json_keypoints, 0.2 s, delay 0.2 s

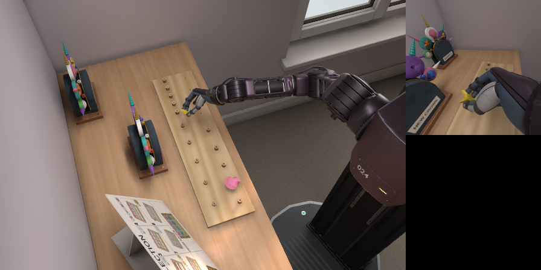R 271 -579 112, 75 -4 -66, -18 -97 -14, 13, tips 13 20 105, 21 46 106, 5 46 106, -9 35 47, -18 35 43. Base. Camera 693 114 1215, -31 -44 -84, -82 57 0
{"arm": {"points": [181.5, -574.4, 191.5, 273.9, -563.4, 114.0, 268.1, -595.3, 109.4], "thumb": [12.8, 20.4, 104.6], "index": [20.6, 45.8, 105.9], "middle": [4.7, 45.7, 106.0], "ring": [-8.7, 35.0, 47.0], "little": [-18.4, 34.7, 43.0]}, "base": [0.0, 0.0, 0.000]}

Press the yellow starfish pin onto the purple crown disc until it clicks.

{"arm": {"points": [194.7, -588.3, 182.7, 304.3, -591.4, 133.0, 299.7, -610.8, 128.2], "thumb": [12.8, 31.4, 101.6], "index": [19.2, 40.1, 103.8], "middle": [5.1, 40.0, 103.7], "ring": [-8.8, 35.1, 46.7], "little": [-18.0, 34.8, 43.1]}, "base": [0.0, -0.1, 0.000]}
